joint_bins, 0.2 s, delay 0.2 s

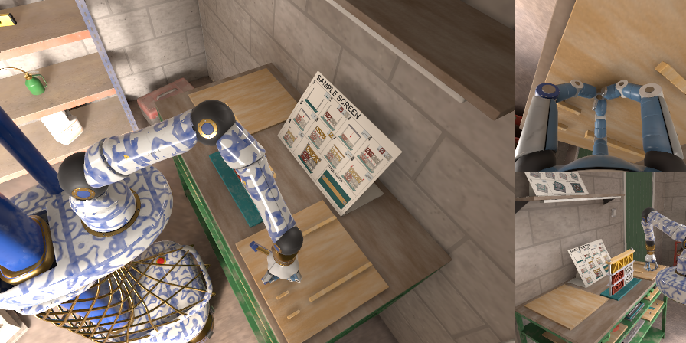R joints 17 62 -36 95 51 41 -83, 420 -333 14, -1 -1 -100, 100 7 -1, 11, tips 0 -15 132, 11 6 131, -11 7 132. Torso joints 582. Base. Camera 201 -577 992, 28 51 -81, 88 -48 0

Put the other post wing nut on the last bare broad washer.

116 108 130 153 122 118 115 0 128 128 128 128 128 128 128 128 128 128 128 128 128
